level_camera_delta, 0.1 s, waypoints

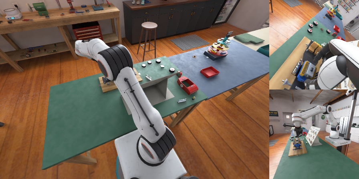R -203 604 662, 0 100 -1, 92 0 39, 41, tips 21 23 176, 21 109 178, 9 62 103, -14 58 89, -31 56 79. Base. Camera 733, 0 79 61, 100 0 0

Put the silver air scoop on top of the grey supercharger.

R566449529483485507490t500506500i500493500m500500503r500499503l501499505 B500500500
